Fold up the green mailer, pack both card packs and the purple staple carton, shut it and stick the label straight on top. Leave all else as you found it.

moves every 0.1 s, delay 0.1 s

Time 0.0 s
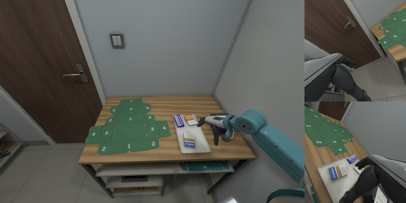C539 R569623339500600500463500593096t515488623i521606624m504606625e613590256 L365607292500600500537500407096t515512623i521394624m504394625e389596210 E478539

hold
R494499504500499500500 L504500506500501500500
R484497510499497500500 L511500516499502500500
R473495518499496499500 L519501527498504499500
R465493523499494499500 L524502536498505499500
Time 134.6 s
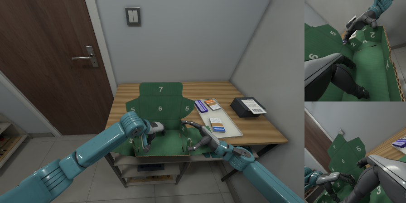C542 R538616324400507500499492600096t515483619i521611621m504612622e605601233 L503629328500600500423500436077t516496626i521406625m504402626e425598276 E498542

L491451500500499500500t499493499i500512500m500511500
Rt488500499 L485454499499499499500t499490500i500510500m500512500
L476460498499498498500t500496500i500505500m500512500
L462478497499496496500t500497500i500503500m500505500
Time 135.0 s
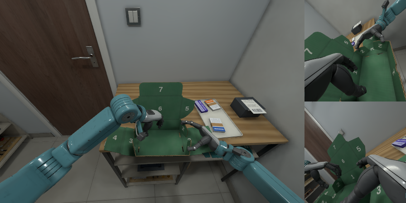C542 R538616324400507500499492600096t515483619i521611621m504612622e605601233 L499609327501600500424501435054t515487625i521421625m504416626e422592282 E498542

L451496495499495495500t500502500i500501500m500500499
L445506494498495494500t501486498i500510499m500504499
Rt488500498m496500499 L444507494498495494500t500499500i500501500m500503500
L444508493499495494500t501492499i500504499m500504500
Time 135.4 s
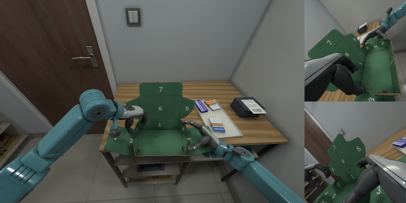C542 R538616324400507500499492600096t515482620i521611621m504612622e605601233 L481603325508600499429505430045t515483624i521425625m504421625e407591274 E498542

L444508493499494494500t500504500i500495500m500500501
L443509494498494494500t500503500m500499500
Rt496502500i500498500m499500500 L444509494498495494500m500499500
Rt499507503i500495502m500498501 L445509494499495494500
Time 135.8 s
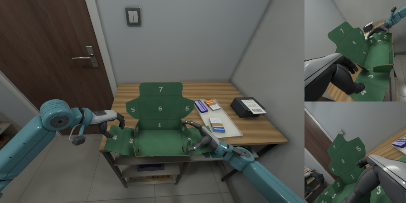C542 R538616324400507500499492600096t515482619i521611621m504613621e605601233 L457606322517599499435510425041t515481624i521425625m504424626e388589257 E498542

Rt499512504i500492503m499496501 L448512494499495494500
Rt498515504i500491503m498495501 L460522496499496496500
Rt497510502i500495501 L475534497499497497500
Rt496502500i500501500m497498501 L489541499
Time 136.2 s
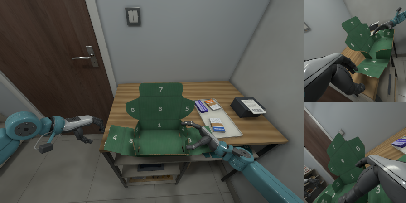C542 R538617324400507500499491600096t519492623i521603624m507610622e604601233 L437612320525597499441515420044t515482624i521424625m504423625e377583240 E498542

Rt496495499i500505499m497501501 L498541500
Rt496492498i500505498 L508534501
Rt496492498i500504499m497502500 L516524500501500501500
Rt496494498i500504499 L519506499507499502500
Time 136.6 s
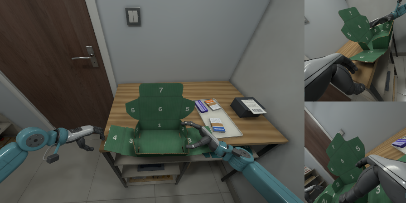C542 R538617324400507500499491600096t519492623i521606623m507610623e604602233 L435627319527596499442515420044t515482624i521424625m504423625e379587236 E498542

Rt496495498i500503499 L520489499513499502500
Rm497501500 L518479499516501502500
Rt495497499i500501499 L518477499517504501500
L519478500516508499500
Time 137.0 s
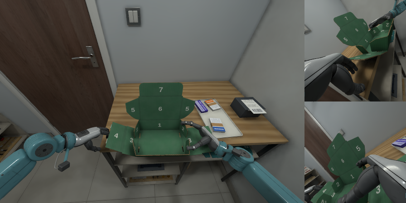C542 R538617324400507500499491600096t520486621i521610622m507611622e604602233 L443625320524596514442526423044t515482624i521424625m504423625e382591233 E498542

Ri500501500 L520480502513513498500e500500504
Rt495498500i500501500 L521483503509516496500i501500501
Rt495499499m497500500 L521486504506517494500
L519490505505517493500
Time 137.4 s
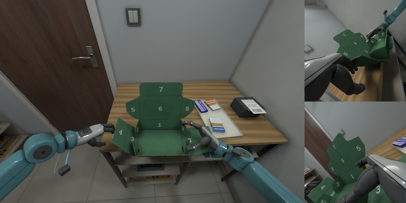C542 R538617324400507500499491600096t520484621i521611621m507612622e604601233 L451616320530591527432541439044t515482624i521423625m504423625e382590234 E498542

L518494505504518493500
Rt495499500 L518496505503518494500
L517497506503519495500
L518498506502519495500i500500499
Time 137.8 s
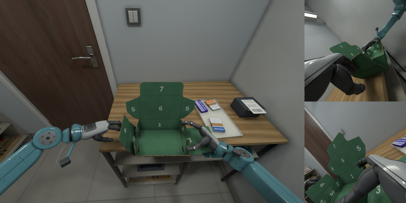C542 R538617324400507500499491600096t520483620i521611621m507612622e604601233 L460613322545586523424551460044t515483624i522424626m504424625e384592242 E498542

L518497506502519496500
L517497506501519498500
L514498506500518500500
L509499504499511501500
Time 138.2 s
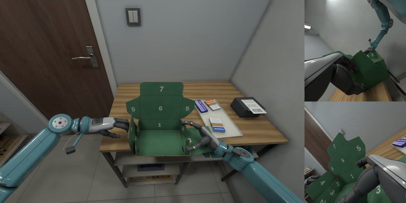C542 R537617324400507500499491600096t520482620i521611621m507612622e604601233 L467611324555583512419556484044t515483624i522424625m504424625e392595254 E498542

L504500502500504501500
hold
L500501500500500500500m500499500
hold
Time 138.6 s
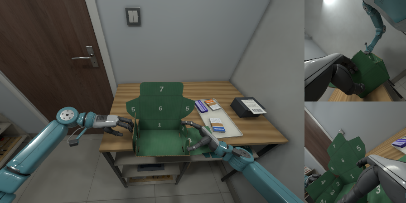C542 R538617324400507500499491600096t520482620i521611621m507612622e604601233 L469611325555583506417556492044t515483624i522424625m504424625e395594259 E498542

R501504500t495508503i500493504m497494503
R502504501t495513504i500490505m497493503
R502504502499499500500t495517505i500488505m497491503 L500500501
R501504502
R500504502i500495501
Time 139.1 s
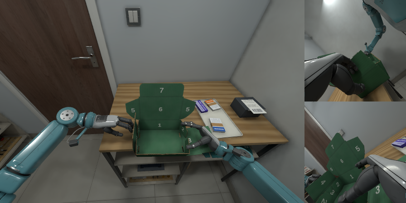C542 R538617324400507499499491600096t520493624i521602625m507606625e604601234 L469611325556583506417556492044t515483624i522424625m504424625e395595259 E498542

R499504503500500499500t497506501i500496501m497497501
R499504503t497508501i500494501m497493500 Lm500498500
R499504503500500500500
R499504502500500500500i500496500
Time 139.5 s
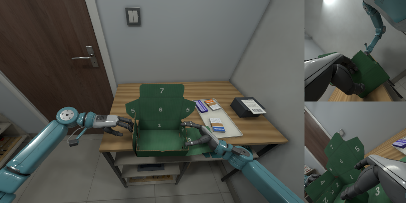C542 R538617325400507499498490600081t518502626i521595627m507601626e604602235 L469611325555583506417556492044t515483624i522424625m504424625e395594259 E498542

R499504502500500500500t498504500i500497499m497497500
R499504502500500500500t498504500
Ri500498499m497497500
R499504501t498503499i500498500m497497500
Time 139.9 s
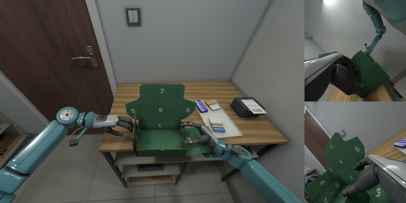C542 R537617326400507499498489599070t518507627i521589627m507596625e602603235 L469611325555583506417556492044t515483624i522424625m504423625e395594259 E498542

Rt498503499i500498500m497497500
R499505500t498503499i500497500m497497500 Lm500500501
R499505500500500500500t498504499i500497499m497496500
Rt498504499i500496499m497495500
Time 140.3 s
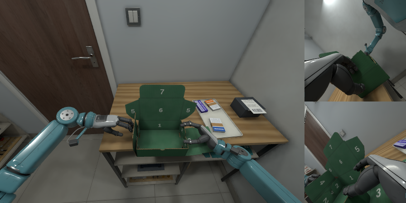C542 R537618326400507499499488599064t518511626i521587627m507593625e602603235 L469611325555583506417556492044t515483624i522424625m504423625e395594259 E498542

Rt498505499i500495499m497494500
R499505501t498508498i500493499m497491499
Rt498509498i500492499m497491499
R499505501500500499500t498510498i500491499m498491499
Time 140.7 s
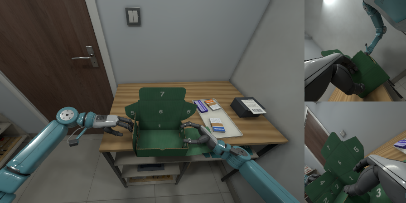C542 R537618326400507499499487599052t518516625i521580625m507586625e601603235 L469611325555583506417556492044t515483624i522424625m504424626e395594259 E498542

R499505500m498492500 Lm500499499
R499505500t497501500i500499500m498495500
R499505500499500500500t497496501i500503501
R498505500t497494501i500504501m498498501
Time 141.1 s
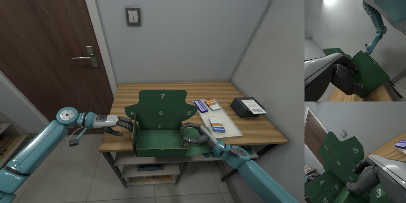C542 R537618326400507500499486599036t518525623i521572624m506580625e601604235 L469611325556583506417556492044t515483624i522424625m504424625e395594259 E498542

Ri500503500m498499500
R499506499t497494500i500503500
R499506499t497494500
Rt497494500 Lm500498501
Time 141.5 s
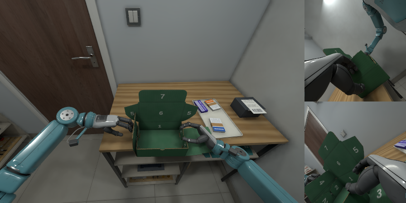C542 R536618326400507500499486599041t519522624i521577625m506580625e601604235 L469611325555583506417556492044t515483624i522424625m504424625e395594259 E498542

R499506499499500500500m498500500
Rt496494500i500501500
hold
hold
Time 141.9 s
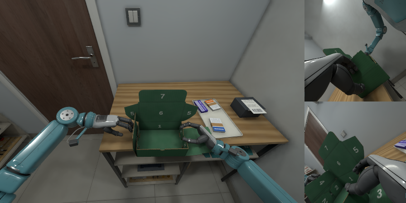C542 R536618326400507500499485599043t520521624i521578625m506580625e600604235 L469611325556583506417556492044t515483624i522424625m504423625e395594259 E498542

L511499500500500502500
L522498499499500504500
L528500500499500507500
Rt495495501 L528503501499500511500
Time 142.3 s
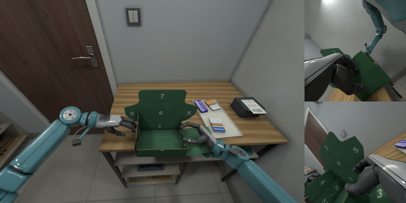C542 R536618326400507500499485599044t520520624i521579625m507580625e600604235 L474611324553584505416554492044t515483624i522424625m504423626e397595261 E498542

L526509501499500514500m500499500
L523513501498500517500i499496501m500499500
L517517501498500519500
L511518501498500519500i500496501
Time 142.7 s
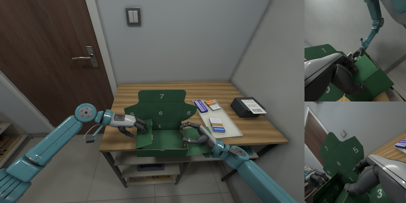C542 R536618326400507500499485599045t520519624i521579625m507580625e600604235 L483614325536593504407537491043t515483624i521426625m504424625e401593269 E498542

L505519501498499519500
L500520501499500518500i500501500
L498521501502500514500
L497522501504501510500m500500501
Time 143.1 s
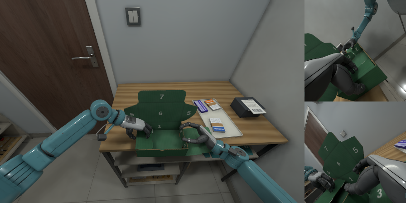C542 R536618326400507500499486599045t520519624i521579625m506580625e600604235 L485622325510599502401510490045t515483624i521422626m504423625e406590276 E498542

L498521500506501507500
L498519500506501504500
L499512500504500502500m500501500
Lm500502500
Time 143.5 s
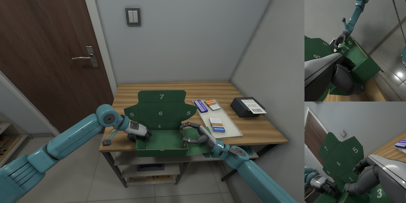C542 R536618326400507500499486599045t520519624i521579625m506580625e600604235 L484630325500600509400500492045t515483624i521423626m504422626e407591275 E498542

hold
Li501501499
Lm500502499
L499501501t500495500i500501500
L498501501i500499500
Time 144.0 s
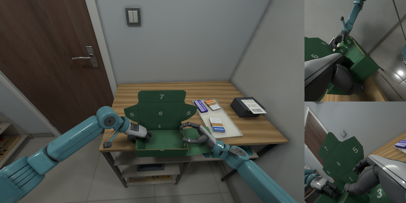C542 R536618326400507500499486599045t520519624i521579625m506580625e600604235 L484631325499599510400500491045t515483624i522423625m504423626e407591274 E498542

L497500501m500501500
L497500500t500496500
L497500500m500501500
Lt500497500
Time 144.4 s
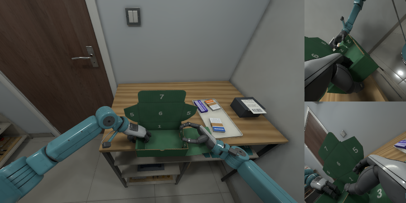C542 R536618326400507500499486599045t520519624i521579625m506580625e600604235 L483631325499599510400500491040t515477624i521422625m504422626e406591274 E498542

L498500500t500497500
L497500500t500497500m500501499
Lt500497500
Lt500497500i500500501
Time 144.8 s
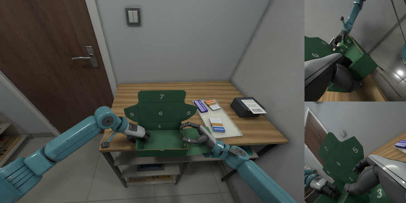C542 R536618326400507500499486599045t520519624i521579625m506580625e600604235 L482631325499599510400500491037t516474624i521421625m504421626e406591274 E498542

Lm500501500
Lt499497500
Lm500501500
Lt500497500m500501500
Li500500499
Lt500498500
Lt500498500
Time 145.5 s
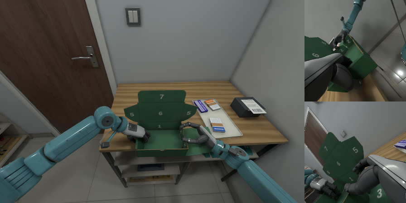C542 R536618326400507500499486599045t520519624i521579625m506580625e600604235 L482631325499599510400500491033t515468624i521421625m504420626e405591274 E498542

hold
Lt500498500
Lt500498500
Lt500498500
Lt500498500
Lt500498500
hold
Lt500498500
Lt501489496i499509500m500505499
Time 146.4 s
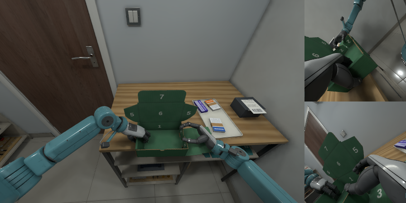C542 R536618326400507500499486599045t520519624i521579625m506580625e600604235 L482631325499599510400500491029t516464624i522420625m504420626e405591274 E498542

Lt503475489i499519497m500511497
Lt504466481i499525494m500515496
hold
Lt504467482i499523494m500512497
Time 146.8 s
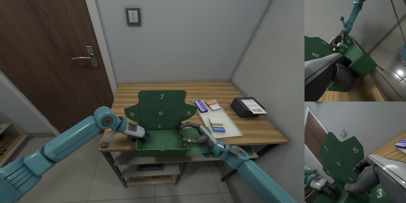C542 R536618326400507500499486599045t520519624i521579625m506580625e600604235 L481631325499599510400500491018t516460623i521427625m504426624e405591274 E498542

hold
Lt504471484m501507498
Lt504474486i500515495m501506499
Lm500507499
Lt504474485i500516495m500507498
hold
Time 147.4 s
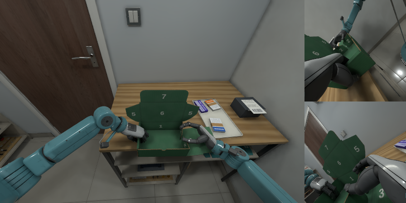C542 R536618326400507500499485599045t520519625i521579625m507580625e600604235 L481631325499599510400500491004t516452621i521435624m504433624e405591274 E498542

hold
hold
hold
hold
hold
hold
hold
hold
hold
hold
hold
hold
hold
Lt503474485
hold
hold
hold
hold
hold
hold
hold
hold
Lt502475486i500517494
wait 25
Lt502476487i498517493
hold
Lt502474486i499519492m500509497
hold
hold
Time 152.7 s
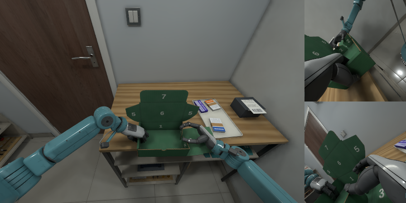C542 R536618326400507500499485599045t520519625i521579625m507580625e600604235 L481631325499599510400500491004t516453622i521435624m504433624e405591274 E498542

Lt501486494i499510497m500504499
Lt500500499i499500500m500500499
Lt500501500i499499500m500499500
Lt500501500i500498500m500498500
Lt500500499i500498500m500497500
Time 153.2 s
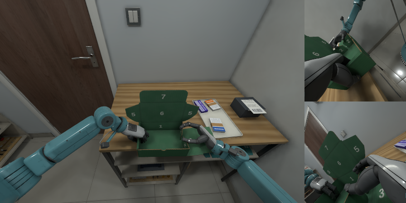C542 R536618326400507500499485599045t520519625i521579625m507580625e600604235 L481631325499599510400500491008t515456623i521434624m504432624e405591274 E498542

Lt500501499i500497500m500497500
Lt500511500i500495501m500496501
Lt500518501
Lm500499501
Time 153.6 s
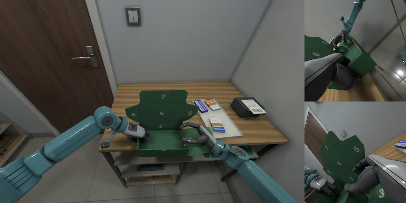C542 R536618326400507500499485599046t520519625i521579625m507580625e600604235 L482631325499599510400500491019t515463623i521430624m504428624e405591274 E498542

Li500501501m500502501
Lt500503501i500502501m500503501
Li500503500m500503500
L501495501
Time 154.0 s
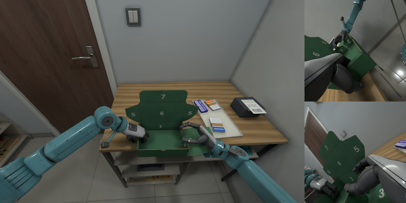C542 R536618326400507500499485599046t520519625i521579625m507580625e600604235 L482631325499599510400500491031t515475624i521430626m504430625e405591274 E498542

L502484501
L503474501
L504468501
L500469501499501501500
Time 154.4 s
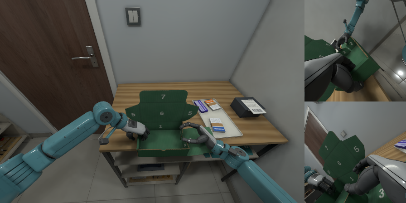C542 R536618326400507500499485599046t520519625i521579625m507580625e600604235 L483623325499599511400500491029t515475624i521431625m504431625e405589276 E498542

L494473500498502502500
L490484500497502502500
L490497501497502502500
L493506501
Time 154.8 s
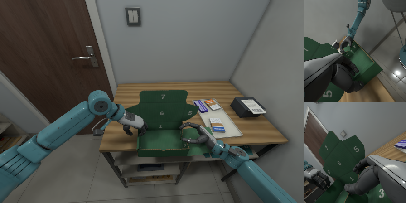C542 R536618326400507500499485599046t520519625i521579625m507580625e600604235 L480614325497600508400497494029t515475624i521431625m504431625e405585279 E498542

L497510501
L498513500
L498516500
L497517500i501499501m500498502
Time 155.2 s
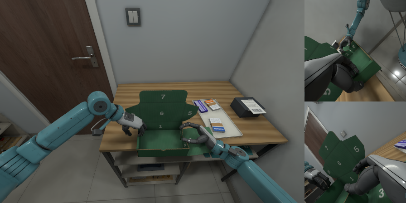C542 R536618326400507500499485599046t520519625i521579625m506580625e600604236 L479616325498600508400498495027t515475624i521433625m504433623e404585279 E498542

Lm500497504
L496511500
L496504500
L496498500m500494506
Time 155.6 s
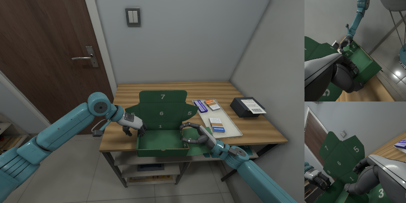C542 R536618326400507500499485599046t520519625i521579625m507580625e600604236 L480616325498600508400499495027t515475624i522431626m504435622e404585279 E498542

L497493500m500494505
L498493500m500495504
L500495501m500498501
Lm500502498
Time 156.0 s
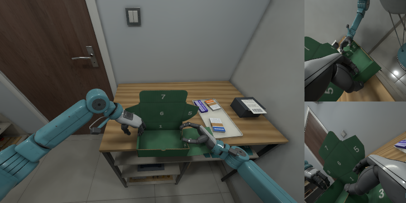C542 R536618326400507500499485599046t520518625i521579625m507580625e600604235 L478613325496600507400497495031t515475624i522431626m504428628e404584280 E498542

Lm500503497
hold
R500504500 Lt500502500i500498500m500499499
R500495499t495496500i500501500 Lt500508500i500493500m500493500
R503484499t496495500i500502500m499501500e514490500 Lt500513500i500487500m500487500
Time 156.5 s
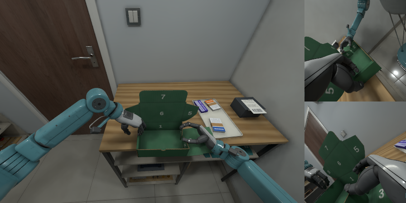C542 R536618326400507500499486599046t519518625i521579625m506580625e600604235 L479613325496600507400496495031t515476624i522430626m504430625e404583280 E498542

R515474500500499500500t498495499i500503500m499502500 Lt500517500i499484500m500484500
R528471500501499499500t499497500 Lt500518500i499483500m500482500
R536477499502498494500 Lt500518500i500483500m500483500
R537484497503496489500
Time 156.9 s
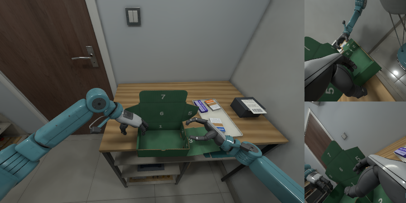C542 R544608326400509499498486599054t515513624i521581625m505581625e608598234 L479613325496600507400496495070t515496625i521410626m504410626e404583280 E498542

R532491495505494485500 Li500494499
R525496494505493483500 L501501500500499500500
R521499494505493483500e521473504 L507500500500493500500
R519500494505494483500e519473504 L513499501499487499500
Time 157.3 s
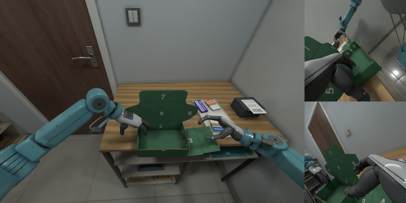C542 R557605323405531492486481597054t515512625i521582625m505582625e619587235 L479613325496600507400496493088t515505624i521402625m504402626e404584280 E498542

R519501494506494483500e516474503 L516499502499483498500
R519501494506493482500e514475502 L516499501499482498500
R519501494505493482500e512476502 L516499501499482498500
R518501493505493483500e512474501 L516499502499482499500
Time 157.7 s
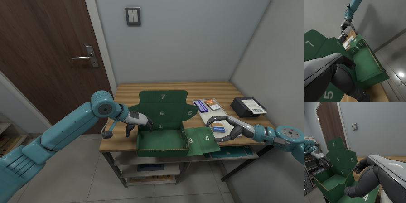C542 R565606320417555488472479594054t515512625i521582625m505582625e626576236 L485612325497600504405498469088t515505624i521402625m504402626e407586280 E498542

R518501493505494483500 L516499502499482499500
R518501493506494483500 L516500501499482498500
R518501493506493482500 L516500501499483498500
R518501493505493482500 L516500501499483499500
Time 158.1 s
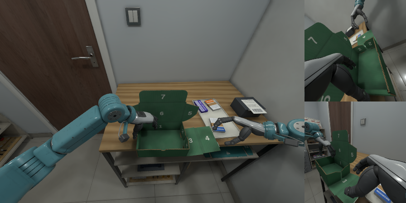C542 R573608317435574486458480589054t515512625i521582625m505582625e630565236 L492612326498600502416499446088t515505624i521402625m504402626e413589280 E498542

R517502493505494483500 L516502501499482499500
R517503493505494483500 L515508501500483499500
R518506493505493483500 L510519501500488499500
R517511493505494483500 L505528501500494499500
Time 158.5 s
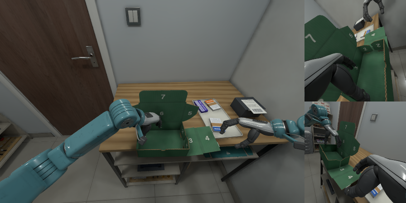C542 R581609315457589487446486583054t515512625i521582625m505582625e633555235 L499614326499600500432500427088t515505624i521402625m504402626e420592280 E498542

R513523495504495487500 L502533500
R508534496502497492500 L501534499
R505540499501499496500e498508508 L500532500500500500500
R502540500e495524502 L499528500
